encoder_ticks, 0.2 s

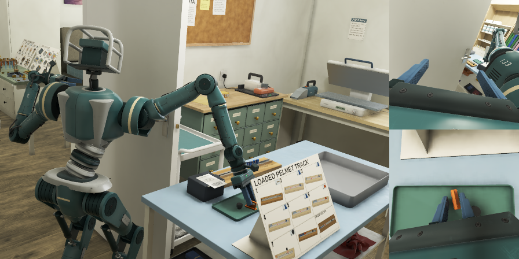R joints -21 130 -81 102 -50 -3 74, 46 -738 36, -13 -49 -86, -97 24 1, 25. L joints 1 44 54 133 -46 83 -21, 273 268 337, 36 -93 -7, -93 -36 3, 110. Torso joints 320. Base. Camera -1401 -961 796, 90 31 -31, 35 -93 8
1804,3532,1127,3209,1481,2011,2887,25,2055,2547,2665,3559,1523,2989,1815,110,320,0,0,2048

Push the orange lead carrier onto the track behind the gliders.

1805,3532,1126,3209,1481,2012,2887,2,2055,2547,2665,3559,1524,2989,1815,110,320,0,0,2048
